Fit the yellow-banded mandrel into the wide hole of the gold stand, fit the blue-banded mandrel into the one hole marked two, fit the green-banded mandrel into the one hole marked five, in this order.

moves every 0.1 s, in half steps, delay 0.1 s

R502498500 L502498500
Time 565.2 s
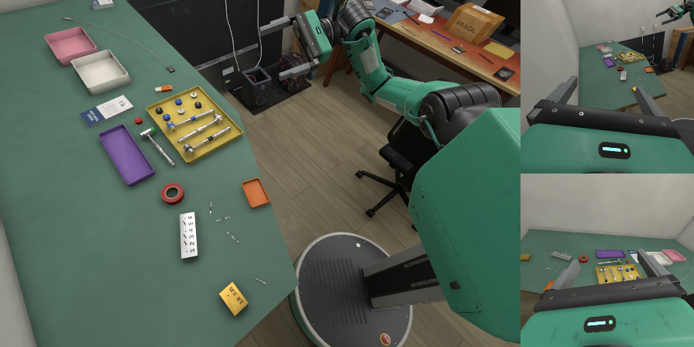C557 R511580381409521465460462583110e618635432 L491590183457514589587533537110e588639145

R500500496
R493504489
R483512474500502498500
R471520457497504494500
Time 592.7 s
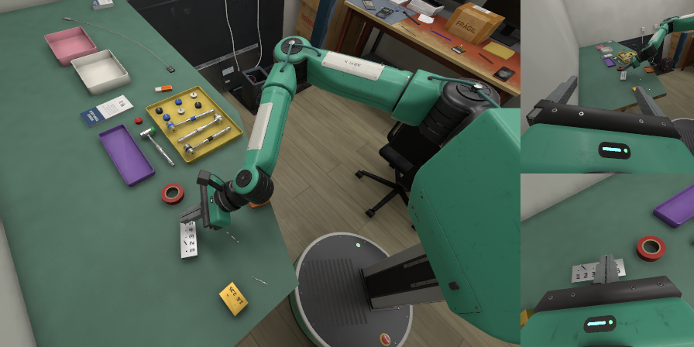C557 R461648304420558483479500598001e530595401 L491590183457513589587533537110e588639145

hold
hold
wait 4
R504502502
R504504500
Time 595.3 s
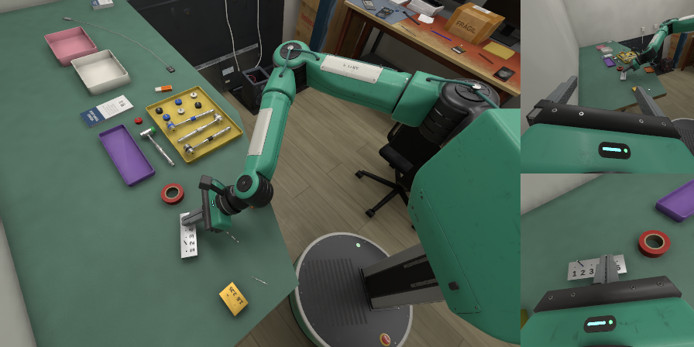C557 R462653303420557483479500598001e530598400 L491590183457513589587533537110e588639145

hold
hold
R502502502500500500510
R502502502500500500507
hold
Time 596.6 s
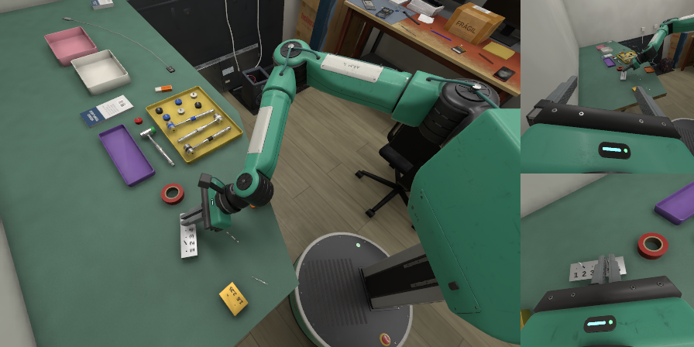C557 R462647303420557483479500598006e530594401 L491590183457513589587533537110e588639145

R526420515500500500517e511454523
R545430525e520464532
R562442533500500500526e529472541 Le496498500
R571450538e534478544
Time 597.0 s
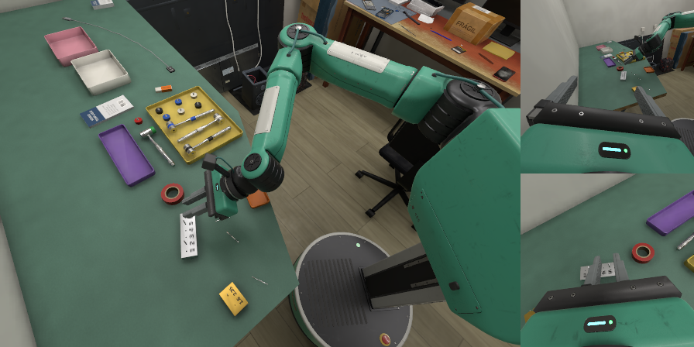C557 R469632307420557483479500598033e534586408 L491590183457513589587533537110e588639145

R571454540498502500513e536482544
R565460534e533482538 Le498498500
R558468529500500500503
R541478521
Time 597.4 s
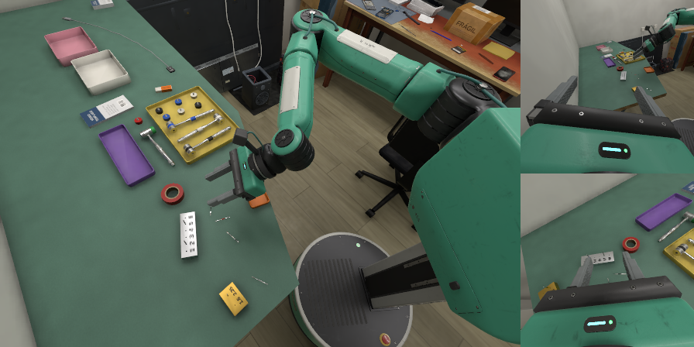C557 R483623314420557483479500598060e542582416 L491590183457513589587533537110e588639145

R524486515
R511494507
hold
R502498500
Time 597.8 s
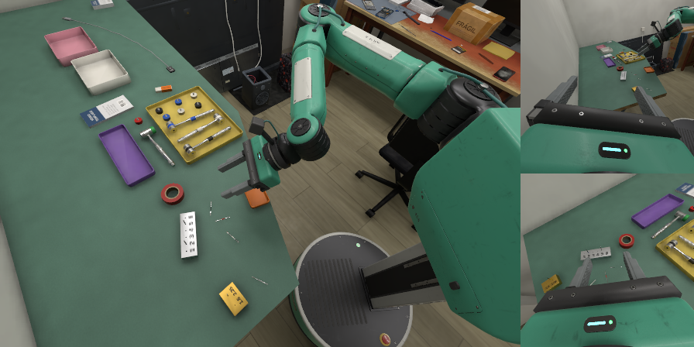C557 R487621317420557483479500598060e544582418 L491590183457513589587533537110e588638145

hold
hold
R502498502
hold
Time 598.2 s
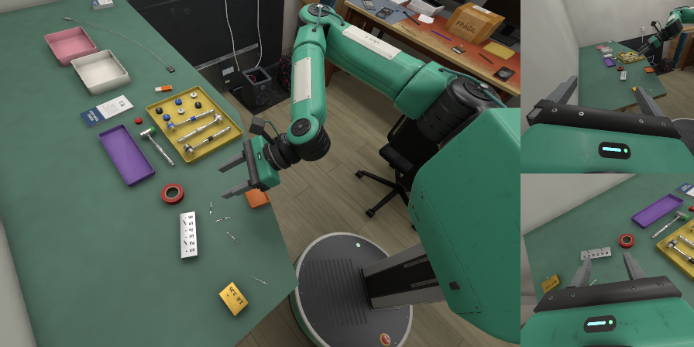C557 R487621316420557483479500598060e544582418 L491590183457513589587533537110e588638145

hold
hold
hold
hold
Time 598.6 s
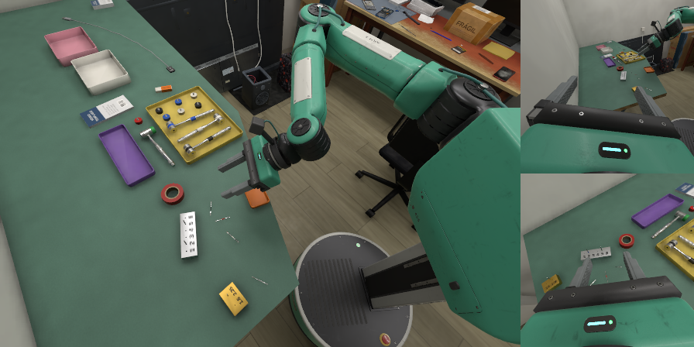C557 R487621316420557483479500598060e544582418 L491590183457513589587533537110e588638145

hold
hold
hold
hold
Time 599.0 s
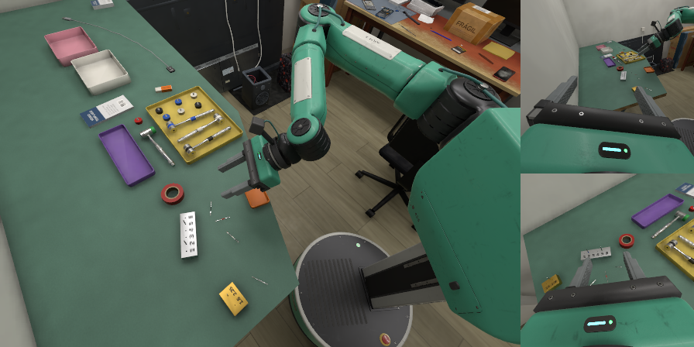C557 R487621316420557483479500598060e544582418 L491590183457513589587533537110e588638145

done
